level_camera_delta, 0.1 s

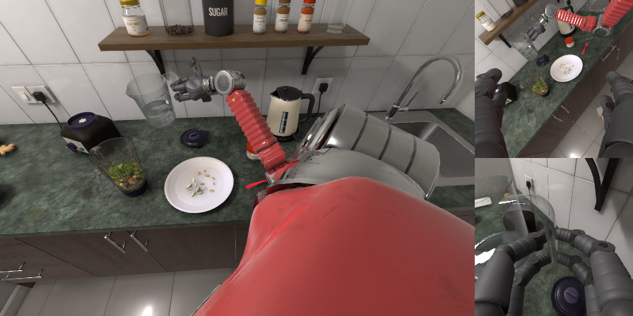R -218 358 673, -83 32 45, 47 -2 88, 1, tips 18 -8 146, 18 9 145, -18 9 145, -18 -9 146. L -368 136 45, 41 48 78, 69 40 -61, 126, tips 18 74 147, 18 -74 147, -18 -74 147, -18 74 147. Camera 656, 0 73 68, 100 0 0

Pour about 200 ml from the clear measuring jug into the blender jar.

R468492493507490496499t500535475i500457466m500455465r500544465 L500500499
